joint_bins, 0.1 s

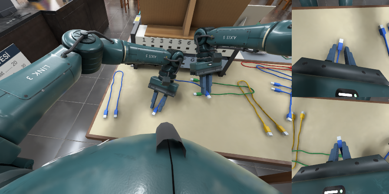R joints 97 14 -125 58 -57 102 11, 479 -190 71, -53 -24 -81, -41 91 0, 13. L joints 85 -2 -111 59 -61 97 38, 403 7 17, -54 19 -82, 34 94 0, 26. Torso joints 346. Base. Head 8 52. Camera 104 11 466, 61 9 -79, 14 -99 0

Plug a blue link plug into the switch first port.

128 128 128 128 128 128 128 1 128 128 128 129 128 128 128 0 128 128 128 128 128 128
